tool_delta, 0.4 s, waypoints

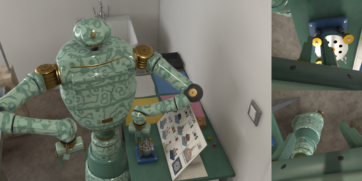R -304 1060 806, 1 100 1, -94 1 -33, 98. L -8 1230 1065, -2 100 1, 98 2 -20, 19. Base. Camera 1335, -2 63 77, 100 2 0

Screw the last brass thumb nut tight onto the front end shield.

R500500500 L501501500500500501512 B500500500
